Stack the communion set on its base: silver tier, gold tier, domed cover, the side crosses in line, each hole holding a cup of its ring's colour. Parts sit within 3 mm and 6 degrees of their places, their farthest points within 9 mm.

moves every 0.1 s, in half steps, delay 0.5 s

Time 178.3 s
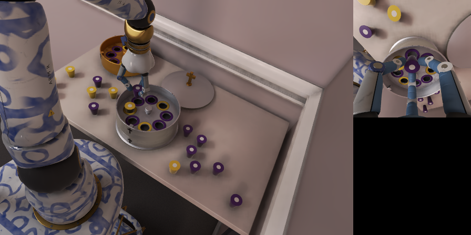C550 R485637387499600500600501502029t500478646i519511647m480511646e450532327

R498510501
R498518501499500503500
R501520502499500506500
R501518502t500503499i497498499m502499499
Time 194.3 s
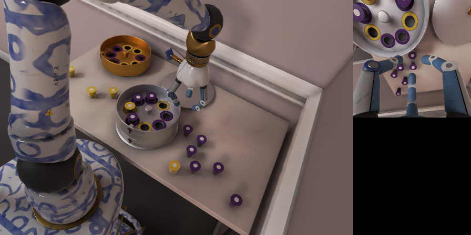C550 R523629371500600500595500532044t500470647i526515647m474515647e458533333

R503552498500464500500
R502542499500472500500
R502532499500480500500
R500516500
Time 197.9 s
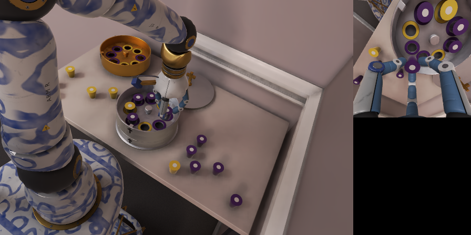C550 R507634364500600500529500596028t500478646i520511646m481511646e457530316

hold
R499510498
R498520497
R498522497
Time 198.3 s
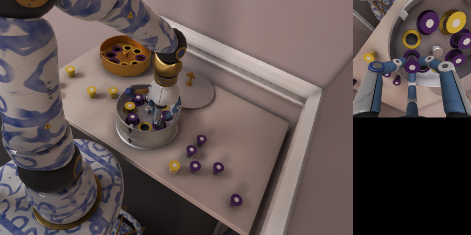C550 R504640364500600500525500597028t500478646i520511646m481511646e457530317

R500518500t500503499i496497498m504497498
R500512500t500501500i499499500m501499500
R500508500t500499500i501500500m499500500
Rt500499500i501501500m499501500
R500502500t500498500i502501500m498501500
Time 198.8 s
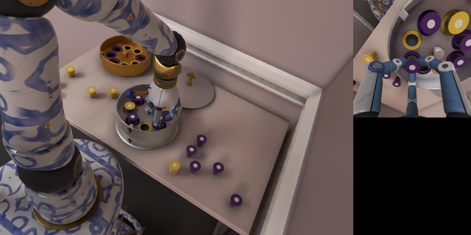C550 R504642363500600500525500597028t500478646i520511646m481511646e457530319

Rt500498500i502501500m498501500
hold
Rt500499500i501501500m499501500
Rt500499500m499501500
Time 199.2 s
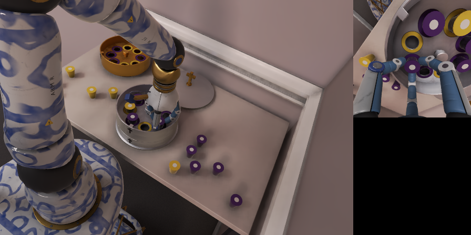C550 R503645363500600500525500597030t500477646i520511647m480511647e457530321

R500496500t500499500m499501500
R502478499500498500500t500499500
R508460497500494500500t500499500
R533450495500486500500
R560456493500480500500t500497500i503502500m497501500
R581474491498478501500
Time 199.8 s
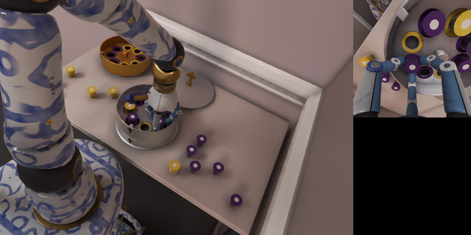C550 R503646363500600500525500597036t500474646i523513647m478513647e457530322

R590494487497476499500m498501500
R595512487499476498500
R592526486501476497500
R581548489499476498500e551534569
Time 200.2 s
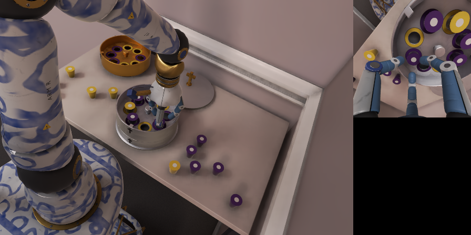C550 R506638363500600500520500598037t500473646i523513647m477513647e457530317

R562562492499476498500e551536562
R537560494501482497500
R515548497502488499500
R502526499
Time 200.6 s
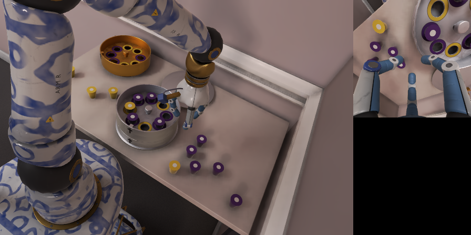C550 R525636360499600500503500600043t500471646i526515647m474514647e463533328

hold
hold
hold
R498512501
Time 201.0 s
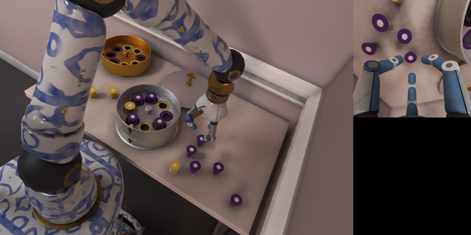C550 R538647359499600500486500599043t500471646i526515647m474515647e474539340

R498524501
R501526502
R500518500t500502500i498499500m503499500
R499512498t500508500i493496500m504498500
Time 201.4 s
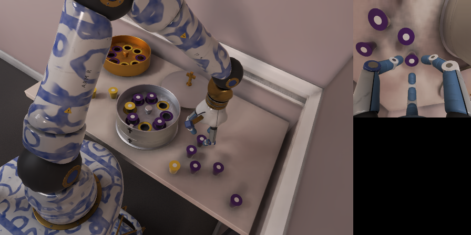C550 R539651358499600500484500599043t500471646i526515647m474515647e475541341

R500506500t500509500i491495500m504498500
Rt500504500i496497500m504497500
Rt500503500i496498500m504497500
Rt500499500i500500499m505497500
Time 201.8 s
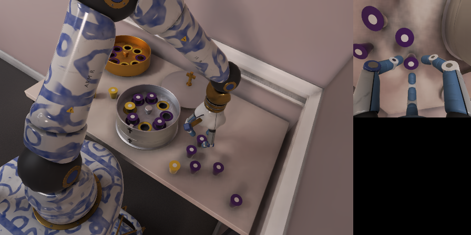C550 R539655359500600500484500599043t500471646i526515647m474515647e477542343

R500494500t500503499i495497498m503498498
R497474499500496500500t500505498i494496497m504498497
R492450503500490500500m503499498
R475426512500482500500
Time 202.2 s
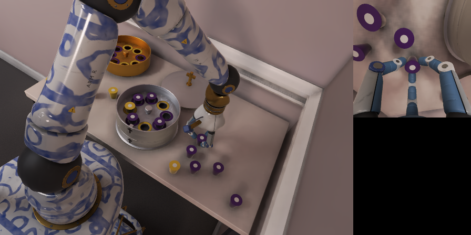C550 R539656359500600500484500599031t500478647i520512647m478513647e477542343

R458414523500478500500m504498499
R439418531500476500500i494496497m505497498
R428430539500476500500t500505498i493496497m506497497
R418444543498476501500
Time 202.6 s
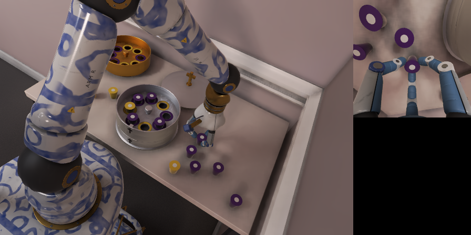C550 R539654359500600500483500599029t500478647i519511647m480511646e476541342

R415462545498476501500m506497498
R428502539501476502500i493495497
R445538530501480502500
R468554517499484503500i494496498m505497498
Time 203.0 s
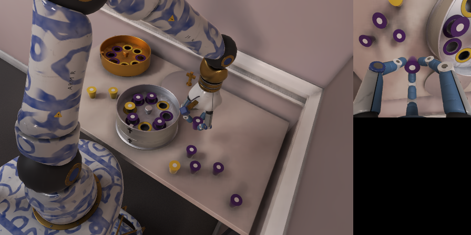C550 R530637363500600500468500595029t500478646i519511646m480512646e466534332

R486550507500488500500
R498530501500494500500i493495497m506497498
hold
Ri494496497m505498498
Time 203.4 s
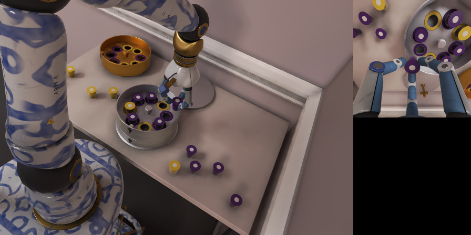C550 R513630372501600500452500588028t500478646i519511646m480511646e459531323

Rt500504499i495497498m503498499
R500500500
R499504498
R499510498
